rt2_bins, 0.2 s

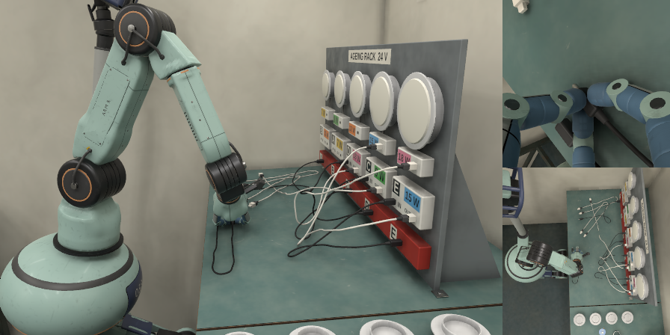R 300 57 815, 4 67 -74, -4 -74 -67, 6, tips 0 -9 142, 12 3 144, -12 4 144. Base. Camera 294 -920 1252, 6 96 -29, 100 -8 -4

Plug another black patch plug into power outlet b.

0 128 127 136 128 128 128 255 128 128 128 127 128 127 129 128 127 128 128 128
